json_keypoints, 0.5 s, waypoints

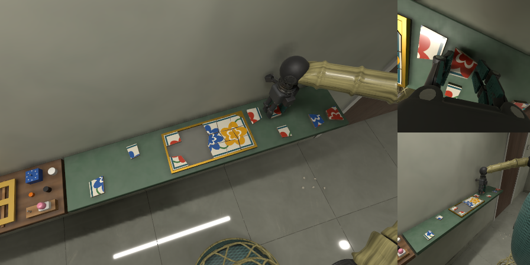R 646 -395 36, 0 0 -100, -1 -100 0, 52. Base. Camera 320 42 856, 39 -13 -91, -39 -92 -4
{"arm": {"points": [646.2, -395.2, 156.1, 646.4, -359.1, 36.1, 645.5, -431.2, 36.0]}, "base": [0.0, 0.0, 0.000]}

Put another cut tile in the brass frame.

{"arm": {"points": [648.1, -258.4, 181.7, 664.8, -229.3, 61.6, 630.0, -288.1, 61.9]}}
